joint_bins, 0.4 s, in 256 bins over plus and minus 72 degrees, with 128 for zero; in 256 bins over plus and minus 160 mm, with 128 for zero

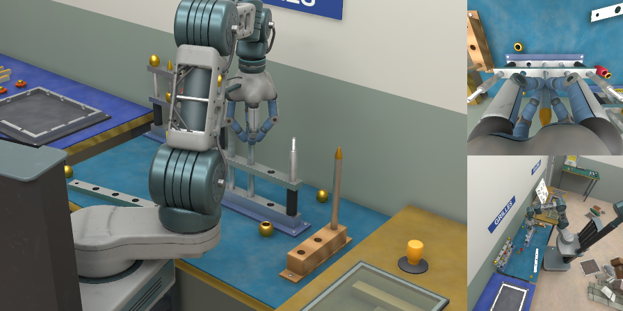R joints 62 -70 17 95 -1 68 -21, 525 -86 998, 0 1 -100, 86 51 1, 9, tips 0 -14 157, 14 0 156, 0 14 158, -14 0 157. Torso joints 582. Base. Camera -829 -721 1709, 80 40 -45, 45 -90 -1

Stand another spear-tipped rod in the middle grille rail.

135 120 134 129 129 120 128 0 128 128 128 128 128 128 128 128 128 128 128 128 129 128 128 128
